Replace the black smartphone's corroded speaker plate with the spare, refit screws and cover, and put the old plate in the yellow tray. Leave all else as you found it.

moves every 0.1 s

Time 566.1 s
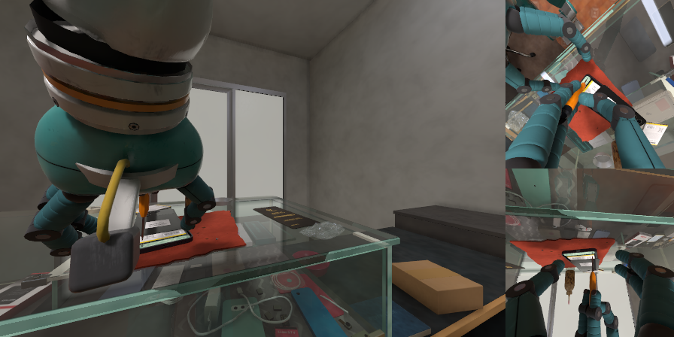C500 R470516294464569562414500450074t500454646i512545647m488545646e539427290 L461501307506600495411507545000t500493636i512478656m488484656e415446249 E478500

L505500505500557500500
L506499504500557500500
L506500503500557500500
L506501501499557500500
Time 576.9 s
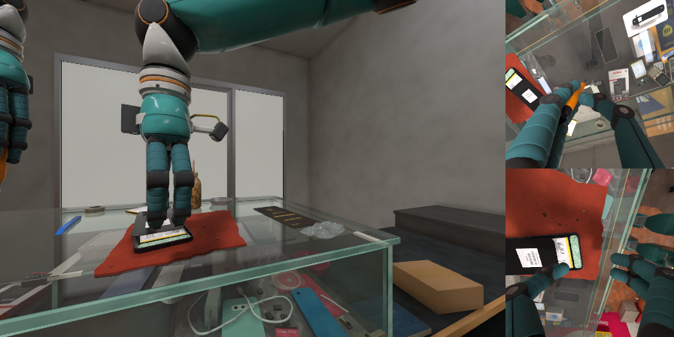C500 R472514301500600500555500416056t500463635i512536637m488536636e545436299 L402491312507600497401507512000t500493636i512478656m488485655e403448241 E478500

hold
hold
hold
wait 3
R501500501
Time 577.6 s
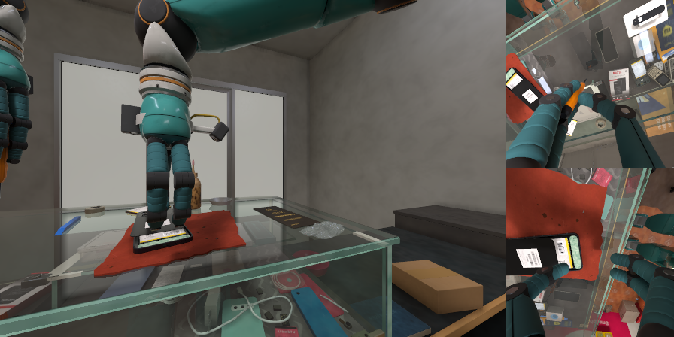C500 R472514301500600500555500416056t500463635i512536637m488536636e545436299 L402491312507600497401507512000t500492636i512478656m488485655e403448241 E478500

R502500501 B500501500
B501503500
R502500500 B501503500
R503501501 B501504500
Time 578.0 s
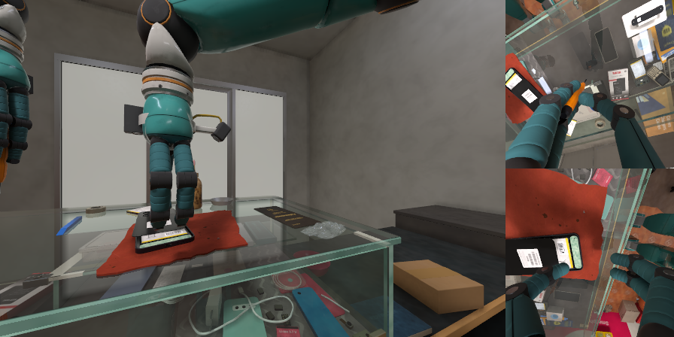C500 R472514302500600500555500416056t500463635i512536637m488536636e546436299 L402491312507600497401507512000t500493636i512478656m488485655e403448241 E478500

R505501501 B500504500
R506500501 B501505500
R506499500 B501506500
R506500501 B501507500
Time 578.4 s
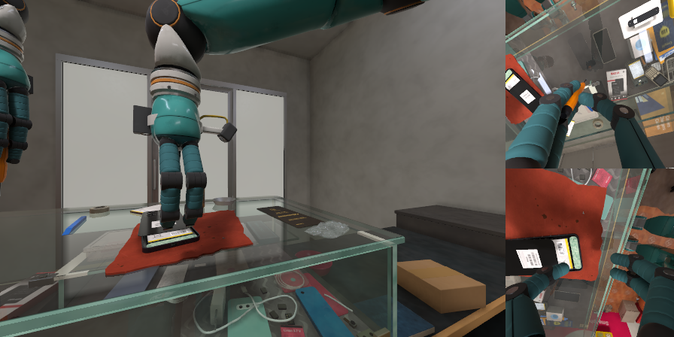C500 R475514302500600500555500416056t500463635i512536637m488536636e548436299 L402491312506600497401507512000t500493636i512478656m488485655e403448241 E478500

R507501502 B501507500
R508500502 B502507500
R509500502 B502508500
R509500502 B502509500
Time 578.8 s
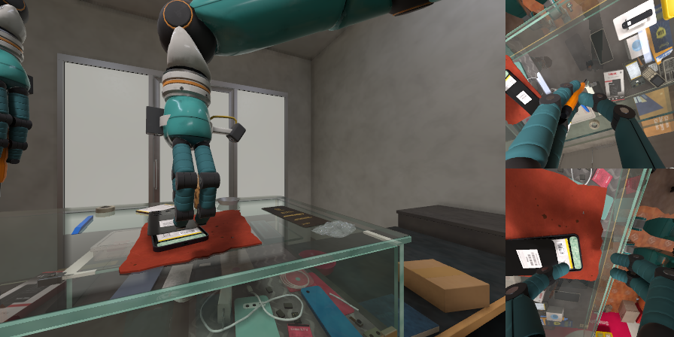C500 R478514303500600500555500416056t500463635i512536637m488536636e552436300 L402491312507600497401507512000t500492636i512478656m488485655e403448241 E478500

R509500501 B502510500
R510500501e508496499 B502510500
R511500502 B502511500
R512500502 B502511500
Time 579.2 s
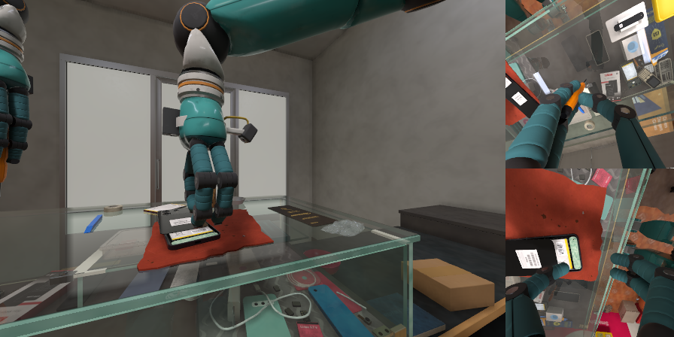C500 R483514304500600500555500416056t500463635i512536637m488536636e556435300 L402491312507600497401507512000t500492636i512478656m488485655e403448241 E478500

R512500503 B502512500
R512500503 B502512500
R513500503 B502513500
R514500502 B503514500
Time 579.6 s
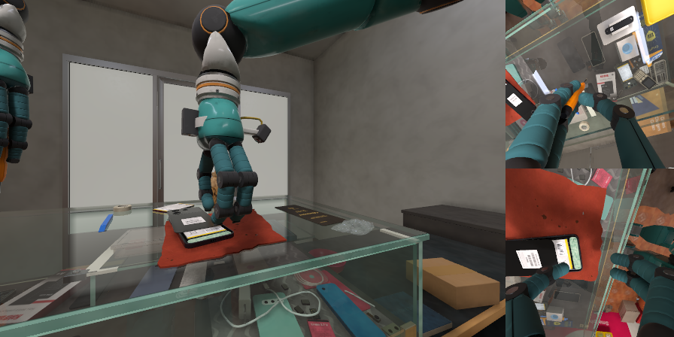C500 R488514305500600500555500416056t500463635i512536637m488536636e562435300 L402491312507600497401507512000t500493636i512478656m488485655e403448241 E478500

R514500502 B503514500
R514501503 B503514500
R515501504e513498498 B503515500
R516500503 B503515500
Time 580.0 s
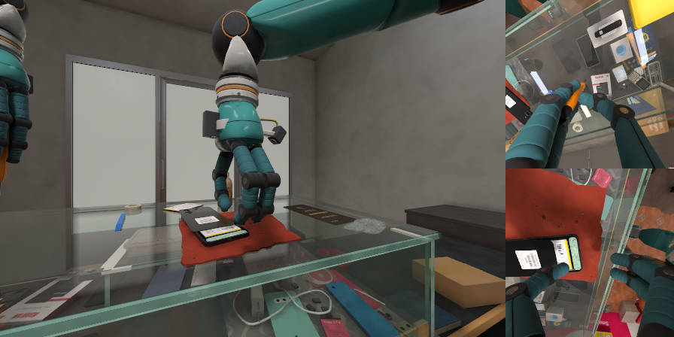C500 R495515306500600500555500416056t500463635i512536637m488536636e568435300 L402491312507600497401507512000t500493636i512478656m488485655e403448241 E478500

R515499502 B503515500
R516500503 B503515500
R516500503 B503516500
R516500503 B503516500
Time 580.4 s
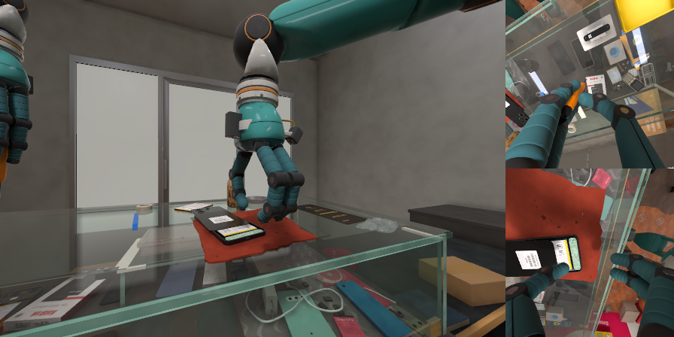C500 R502514308499600500555500416056t500463635i512536637m488536636e574435299 L402491312507600497401507512000t500492636i512478656m488485655e403448241 E478500

R517500503 B503516500
R517500503 B503517500
R518501504e513500496 B503517500
R517501503e514499495 B503517500
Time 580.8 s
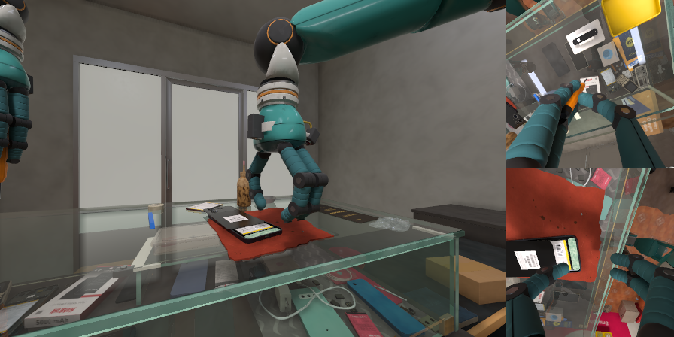C500 R509515309500600500555500416056t500463635i512536637m488536636e582436298 L402491312507600497401507512000t500493636i512478656m488485655e403448241 E478500

R517499503 B503517500
R517500503 B504517500
R517501504 B504517500
R518501504 B503517500
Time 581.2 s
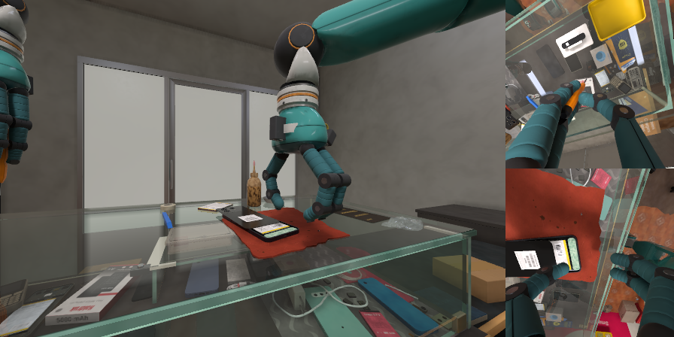C500 R516515311500600500555500416056t500463635i512536637m488536636e589437296 L402491312507600497401507512000t500493636i512478656m488485655e403448241 E478500

R517500503 B503517501
R518499502 B503517501
R517500503 B503517500
R517501504 B503517499
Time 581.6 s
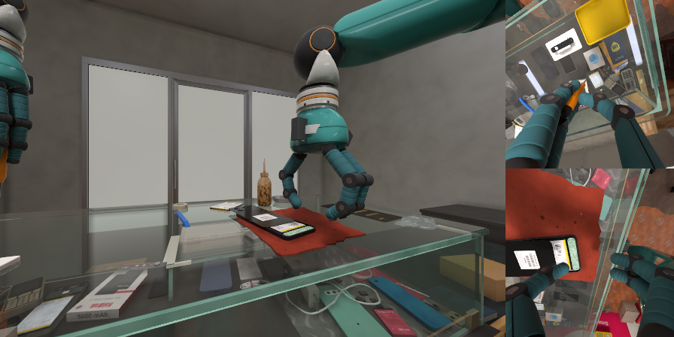C500 R524515312499600500555500416056t500463635i512536637m488536636e596439294 L402491312507600497401507512000t500493636i512478656m488485655e403448241 E478500

R517500504e512500493 B504517500
R517500503 B504517500
R516500503 B503516500
R516501503 B503516500
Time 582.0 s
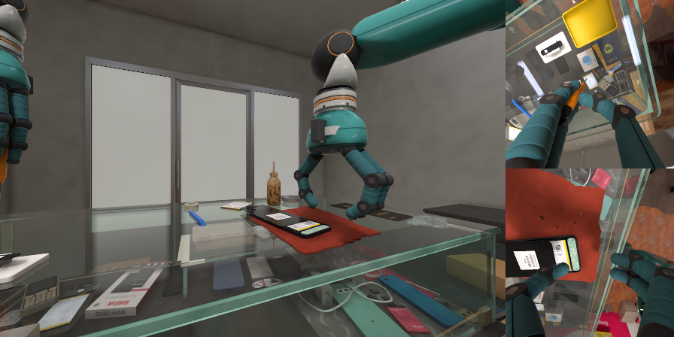C500 R532515314500600500555500416056t500463635i512536637m488536636e602440291 L402491312507600497401507512000t500492636i512478656m488485655e403448241 E478500

R517500503 B503516500
R516500503 B503515500
R515500503 B503515500
R515500503 B503515500
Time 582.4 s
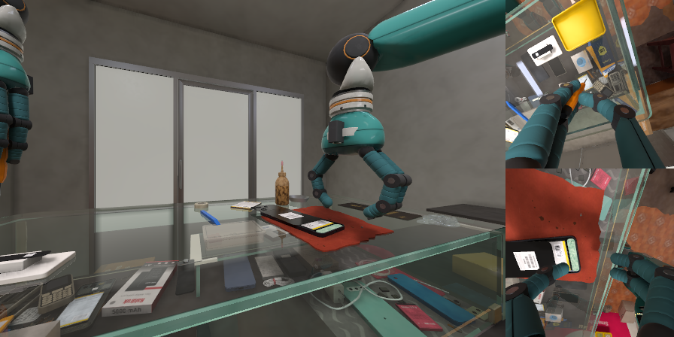C500 R538515316500600500555500416056t500463635i512536637m488536636e608442288 L402491312507600497401507512000t500493636i512478656m488485655e403448241 E478500

R515500503 B503515500
R514500502 B502514500
R514500502 B502514500
R514500502 B503513500
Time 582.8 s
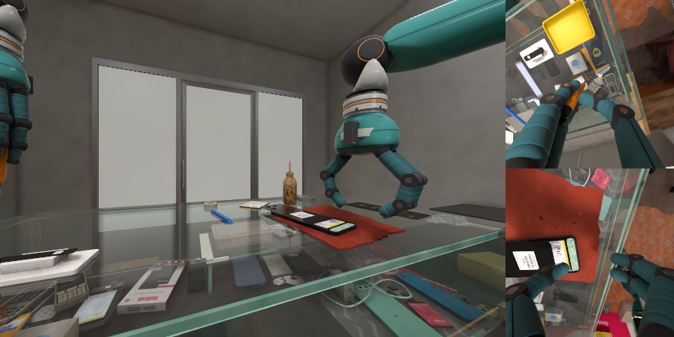C500 R545515317500600500555500416056t500463635i512536637m488536636e613443285 L402491312507600497401507512000t500493636i512478656m488485655e403448241 E478500

R513500503 B503513500
R512501503 B502512500
R511500502 B502511500
R511499501 B502511500
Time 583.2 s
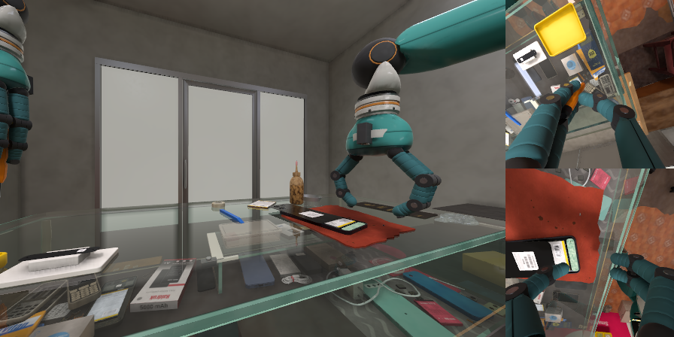C500 R550515318500600500555500416056t500463635i512536637m488536636e617445282 L402491312507600497401507512000t500493636i512478656m488485655e403448241 E478500

R511500502 B502511500
R510501503 B502510500
R509500502 B502509500
R509500502 B502508500
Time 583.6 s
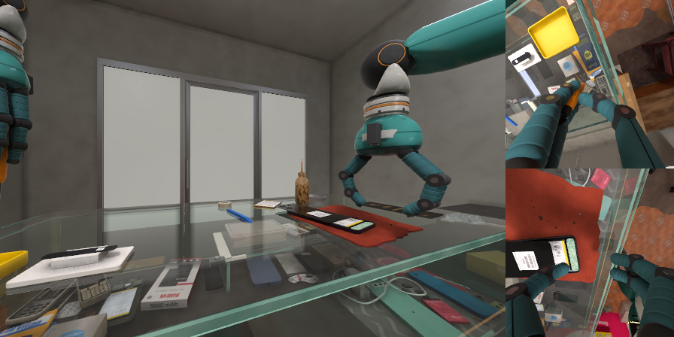C500 R554515319500600500555500416056t500463635i512536637m488536636e619446280 L402491312507600497401507512000t500492636i512478656m488485655e403448241 E478500

R509500501 B501508500
R508500501 B501508500
R507500501 B501507500
R506500502 B501506500
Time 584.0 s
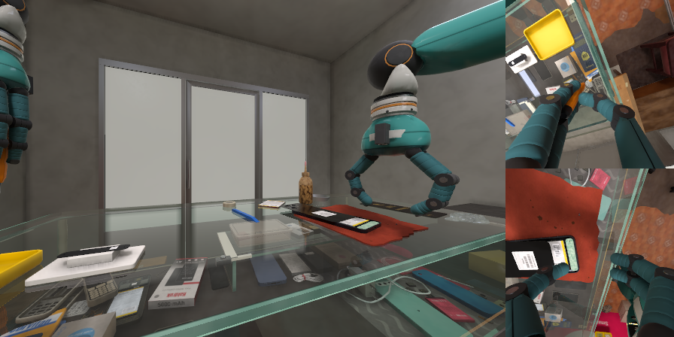C500 R558514319500600500555500416056t500463635i512536637m488536636e621447278 L402491312507600497401507512000t500493636i512478656m488485655e403448241 E478500

R506501502 B501505500
R505500501 B501504500
R504500500 B501504500
R503500501 B501503500
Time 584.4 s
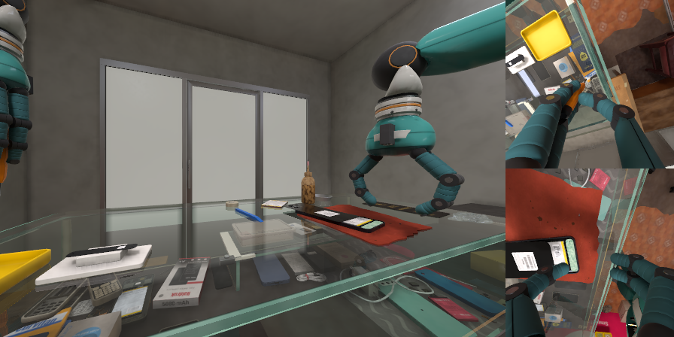C500 R560515320500600500555500416056t500463635i512536637m488536636e622448277 L402491312507600497401507512000t500493636i512478656m488485655e403448241 E478500

R502500501 B501503500
hold
R501500500
hold
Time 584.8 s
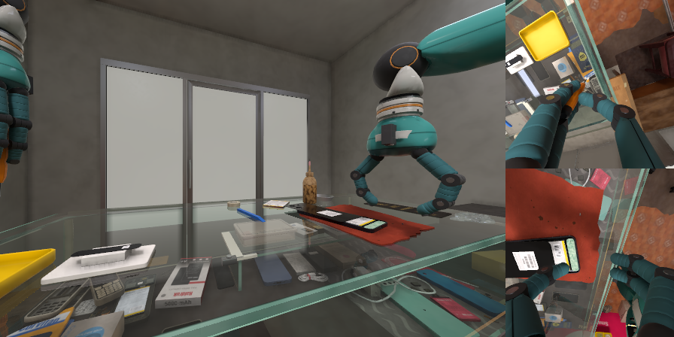C500 R561515320500600500555500416056t500463635i512536637m488536636e623448277 L402491312507600497401507512000t500493636i512478656m488485655e403448241 E478500

hold
hold
R500500500
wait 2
R499507501500499500500
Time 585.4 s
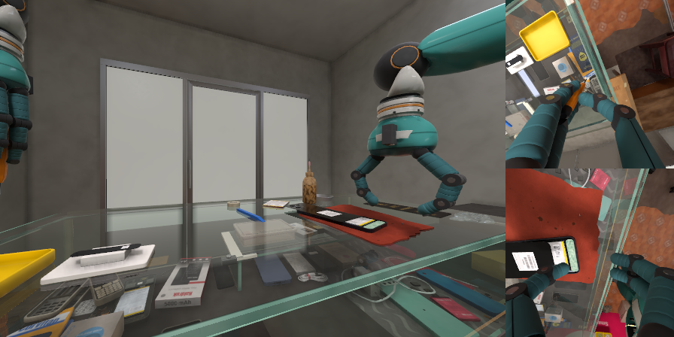C500 R561515320500600500555500416056t500463635i512536637m488536636e623448277 L402491312507600497401507512000t500493636i512478656m488485655e403448241 E478500

R498514502500497500500
R498516502500497500500
R499514502500497500500
R500510501
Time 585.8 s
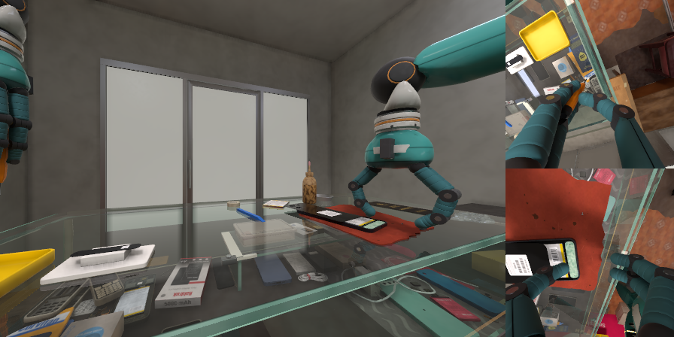C500 R560521321500600500558500419056t500463635i512536637m488536636e622449279 L402491312507600497401507512000t500493636i512478656m488485655e403448241 E478500

R500507501
R500505500
R500505500
hold
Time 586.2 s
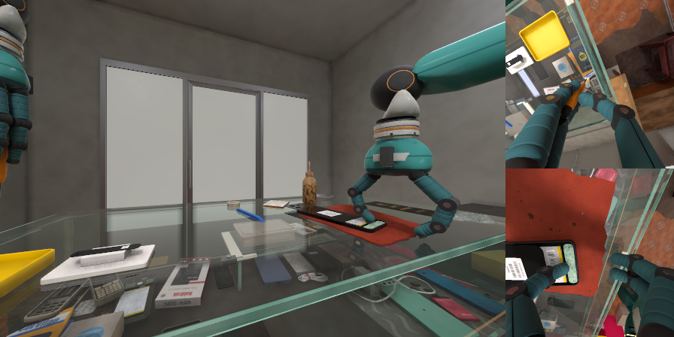C500 R560523321500600500559500419055t500463635i512536637m488536636e621449279 L402491312507600497401507512000t500493636i512478656m488485655e403448241 E478500

hold
hold
R501501499t500499500
R501501498
R501501498
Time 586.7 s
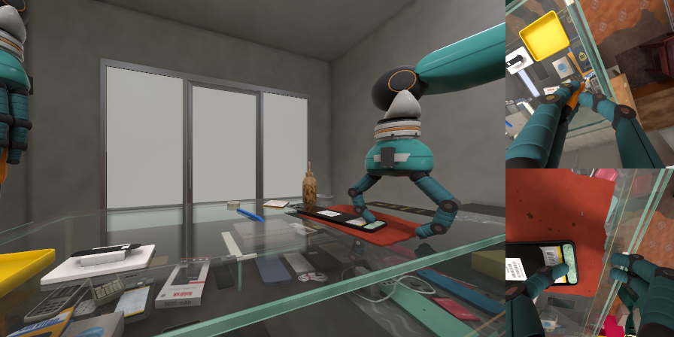C500 R560523321499600500559500419056t500462635i512536637m488536636e622449279 L402491312507600497401507512000t500492636i512478656m488485655e403448241 E478500

R502501498
hold
R501502498
R501503498
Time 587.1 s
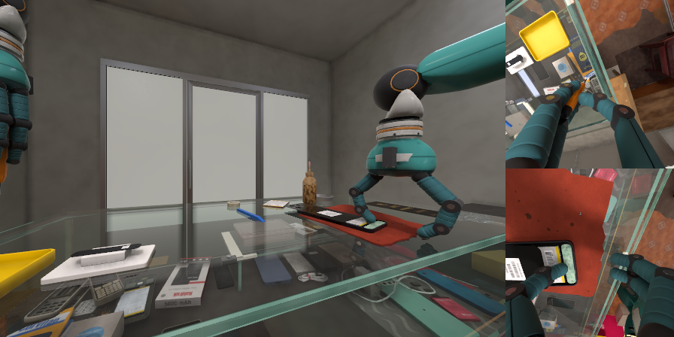C500 R560523320499600500559501419058t500461635i512536637m488536636e622450278 L402491312507600497401507512000t500493636i512478656m488485655e403448241 E478500

R501503498499500499500
R501501498495500496500t500503501
R501499499491500494500
R500498500490500493500
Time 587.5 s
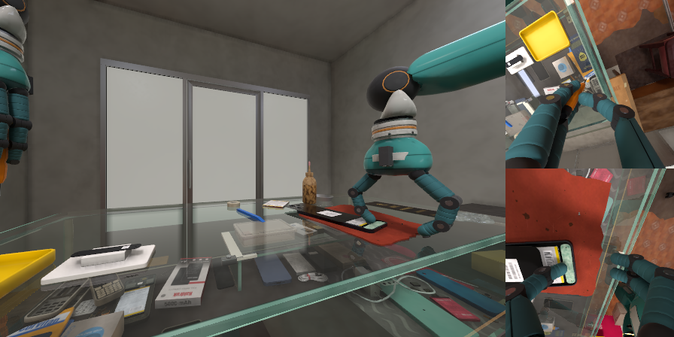C500 R560523320503600495558494419058t500460635i512536637m488536636e620449281 L402491312507600497401507512000t500493636i512478656m488485655e403448241 E478500

R500498500489500493500t500504500
R500498499489500493500t500504500
R500498499489499493500t500505500
R500498500490499493500e481495514
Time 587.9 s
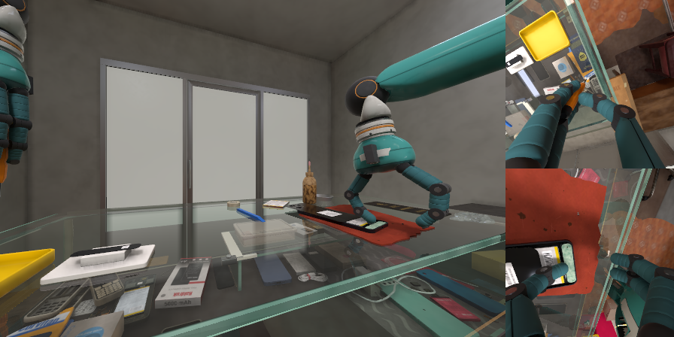C500 R560521320513597481557477421057t500462636i512536637m488536636e612448288 L402491312507600497401507512000t500492636i512478656m488485655e403448241 E478500

R500498500490500493500
R500497500489500492500
R499497501489500492500
R499497502490500493500t500502499
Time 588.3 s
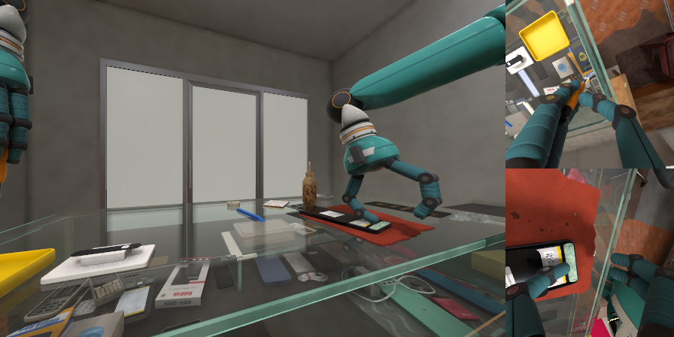C500 R560519321524591467553459426054t500464636i512536637m488536636e603447294 L402491312507600497401507512000t500493636i512478656m488485655e403448241 E478500

R499497501491500494500
R500498500494500496500t500501499
R500498500t500499500
R501498499t500498500
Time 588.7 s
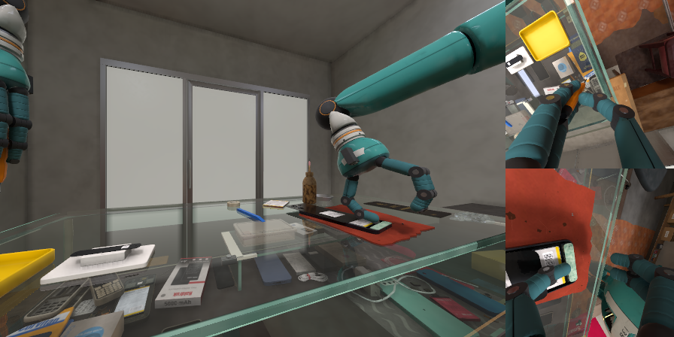C500 R560518321529586459550450430053t500465635i512536637m488536636e599447297 L402491312507600497401507512000t500493636i512478656m488485655e403448241 E478500

hold
hold
R500499500t500499500
hold
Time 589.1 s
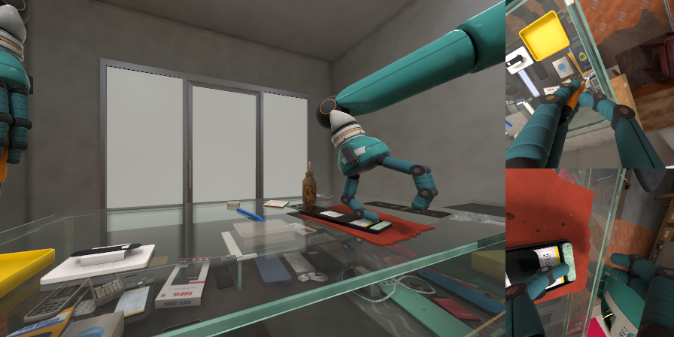C500 R560518320529587459550450430055t500463635i512536637m488536636e599447297 L402491312507600497401507512000t500493636i512478656m488485655e403448241 E478500

hold
hold
R500496500501500500500t500508494i500492494m500492494
R499493501502500501500t500512494i500489494m500488494
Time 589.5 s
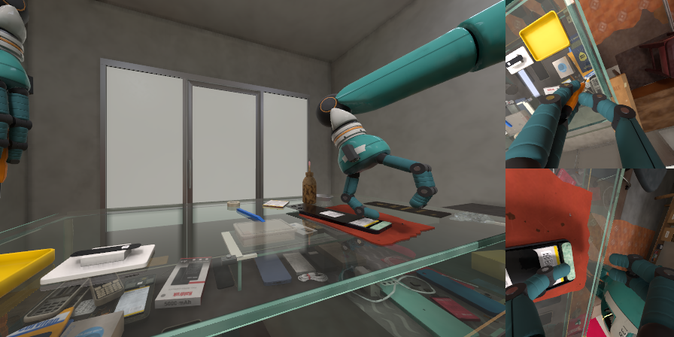C500 R560516320529587460551451429047t500467632i512531633m488531633e599447296 L402491312507600497401507512000t500492636i512478656m488485655e403448241 E478500

R498495502506500505500t500510496i500490496m500489496
R498499503511500508500i500493499
R498501503514500509500t500502500i500494500m500495500
R498503503514500510500t500505500i500495500m500495500e521496483
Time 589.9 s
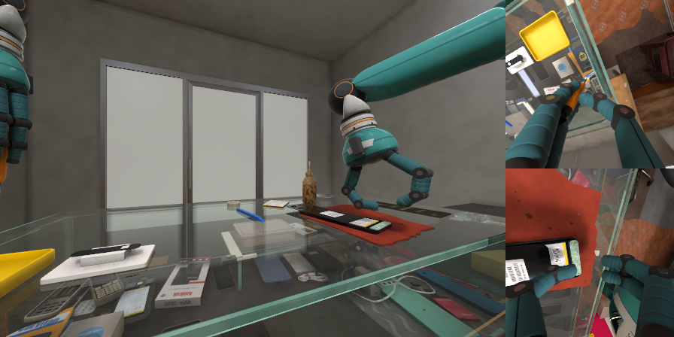C500 R559516322518595475556469423030t500475629i512522631m488522631e606446292 L402491312507600497401507512000t500493636i512478656m488485655e403448241 E478500

R497504504514499510500t500506499i500499499m500499499
R497503504514500509500t500511496i500495497m500495497
R498503503514500509500t500499500i500498500m500499500
R498503503513500509500t500503498i500493498m500494498
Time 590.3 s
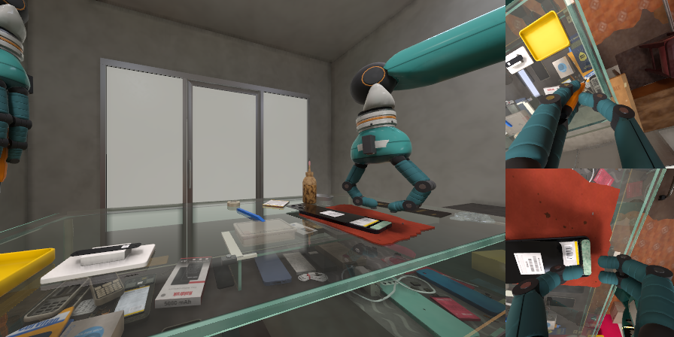C500 R558518324504600496559494419020t500481628i512518630m488519629e615446284 L402491312507600497401507512000t500493636i512478656m488485655e403448241 E478500

R499502502507500506500t500496502i500501501m500501501
Rt500503499i500497499m500497499
Rt500498502i500503502m500502502
R500500500500500500500i500502501
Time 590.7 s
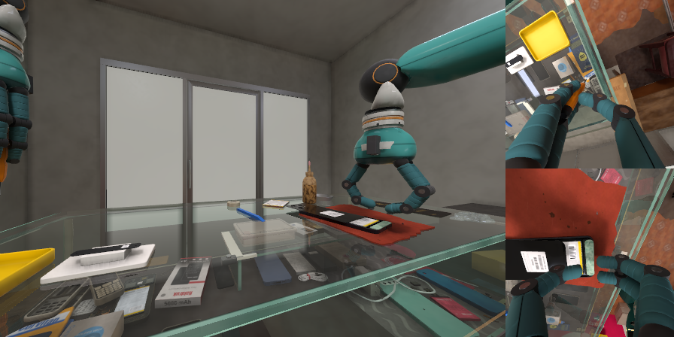C500 R557518325500600500559500419019t500481629i512517630m488518630e618447282 L402491312507600497401507512000t500493636i512478656m488485655e403448241 E478500

hold
hold
hold
hold
R500509500
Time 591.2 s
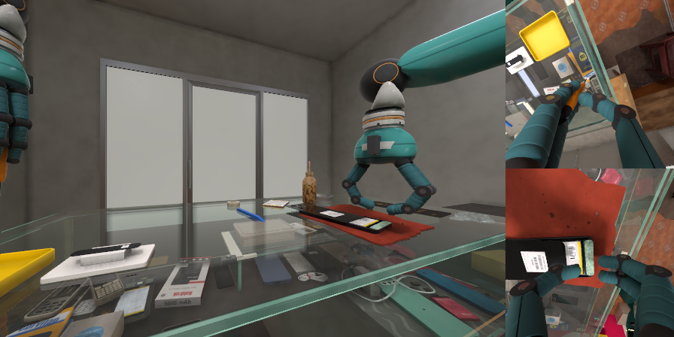C500 R557518325500600500559500419021t500480629i512519631m488519631e618447282 L402491312507600497401507512000t500492636i512478656m488485655e403448241 E478500

R500517499
R500514499
R501508500
R500505500
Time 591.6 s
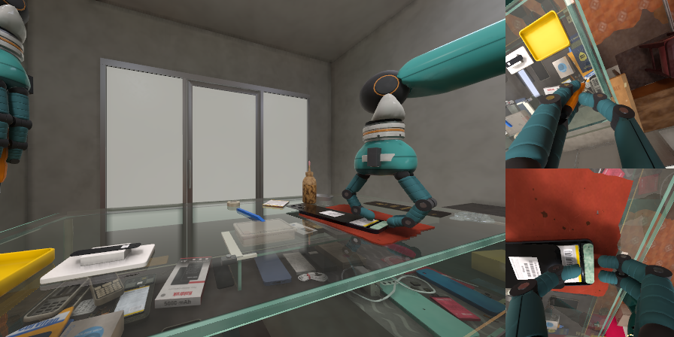C500 R557524324500600500559500419021t500480629i512519631m488519631e618448282 L402491312507600497401507512000t500493636i512478656m488485655e403448241 E478500

R500505500
R500503500
hold
hold
R501501499t500505500i500495500m500495500
